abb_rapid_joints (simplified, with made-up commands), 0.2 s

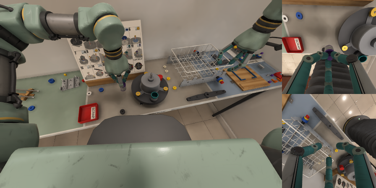R joints 113 69 -96 99 -126 130 48, 440 -433 250, 0 1 -100, -44 90 1, 45, tips 0 -31 146, 27 15 147, -26 15 146. L joints 104 27 -92 120 -111 107 10, 392 80 199, 0 1 -100, 66 -75 -1, 9, tips 0 14 146, 9 -5 145, -11 -8 146. Torso joints 395. Base. Camera 95 -5 555, 53 -2 -85, -4 -100 0
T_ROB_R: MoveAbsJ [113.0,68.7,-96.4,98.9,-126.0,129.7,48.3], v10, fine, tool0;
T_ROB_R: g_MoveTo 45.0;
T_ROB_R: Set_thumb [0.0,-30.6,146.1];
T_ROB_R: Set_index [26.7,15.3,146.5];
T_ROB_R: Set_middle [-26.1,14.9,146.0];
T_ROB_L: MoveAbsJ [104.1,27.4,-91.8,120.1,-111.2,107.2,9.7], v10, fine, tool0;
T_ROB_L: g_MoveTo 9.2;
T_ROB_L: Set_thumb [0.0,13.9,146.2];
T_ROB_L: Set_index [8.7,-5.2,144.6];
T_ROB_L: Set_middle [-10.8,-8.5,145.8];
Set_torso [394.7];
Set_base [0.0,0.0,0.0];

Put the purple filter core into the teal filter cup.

T_ROB_R: MoveAbsJ [113.0,68.7,-96.4,99.0,-125.9,129.7,48.4], v10, fine, tool0;
T_ROB_R: Set_thumb [0.0,-30.7,146.1];
T_ROB_R: Set_index [26.2,15.6,146.6];
T_ROB_R: Set_middle [-26.1,15.1,146.0];
T_ROB_L: MoveAbsJ [103.9,15.8,-89.5,115.2,-110.6,107.4,15.3], v400, fine, tool0;
T_ROB_L: g_MoveTo 0.0;
T_ROB_L: Set_thumb [0.0,1.8,140.1];
T_ROB_L: Set_index [-2.3,1.7,138.6];
T_ROB_L: Set_middle [3.2,3.6,136.8];
